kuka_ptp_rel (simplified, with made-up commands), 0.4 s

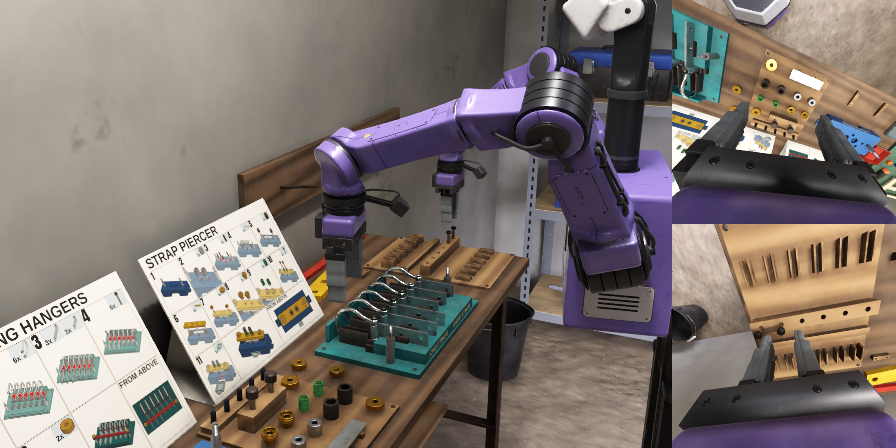R joints 158 39 -28 94 -11 -57 2, 416 -564 109, 0 1 -100, 20 98 1, 30. L joints 163 29 14 103 -10 -82 43, 479 284 262, 0 0 -100, 0 100 0, 94. Torso joints 719. Base. Camera 177 1411 759, 26 -91 -32, -96 -26 -2

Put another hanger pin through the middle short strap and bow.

R: PTP_REL {A1 -0.82, A2 0.49, A3 0.20, A4 -0.45, A5 -0.15, A6 0.52, A7 -0.36}
L: PTP_REL {A1 0.02, A2 -0.07, A3 0.04, A4 0.03, A5 0.03, A6 0.00, A7 0.06}
